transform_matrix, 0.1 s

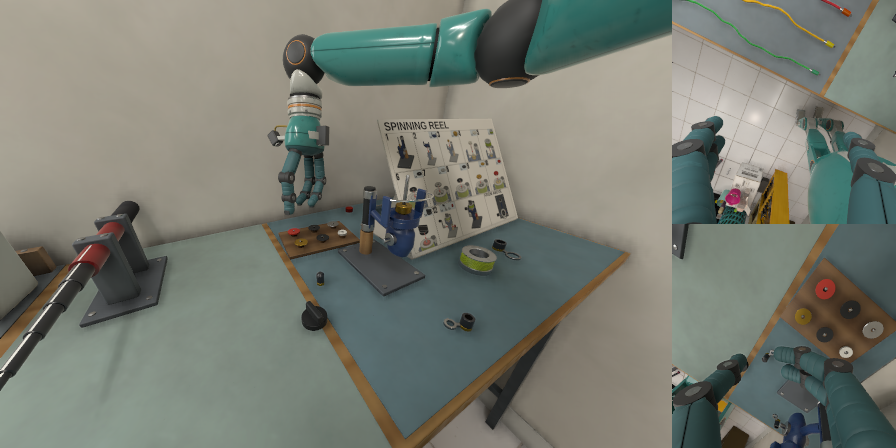R 499 -317 124, -13 17 -98, 32 -93 -20, 35, tips 0 -51 148, 12 -2 139, -12 4 142. L 290 343 337, 1 0 -100, 10 -100 0, 126, tips 0 75 145, 12 -74 147, -12 -74 147. Base. Head -46 26. Camera 172 -66 272, 63 -65 -43, -72 -70 0
right matrix: 0.940 0.316 -0.127 0.499 0.335 -0.926 0.172 -0.317 -0.064 -0.204 -0.977 0.124; gripper: 0.035; thumb: 0.000 -0.051 0.148; index: 0.012 -0.002 0.139; middle: -0.012 0.004 0.142
left matrix: 0.995 0.096 0.009 0.290 0.096 -0.995 -0.002 0.343 0.009 0.003 -1.000 0.337; gripper: 0.126; thumb: 0.000 0.075 0.145; index: 0.012 -0.074 0.147; middle: -0.012 -0.074 0.147
base: 0.000 0.000 0.000
head: -0.800 0.449

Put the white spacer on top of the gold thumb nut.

right matrix: 0.940 0.316 -0.127 0.499 0.335 -0.926 0.172 -0.323 -0.064 -0.204 -0.977 0.124; gripper: 0.034; thumb: 0.000 -0.051 0.149; index: 0.012 -0.002 0.140
left matrix: 0.995 0.096 0.009 0.290 0.096 -0.995 -0.003 0.343 0.008 0.003 -1.000 0.337
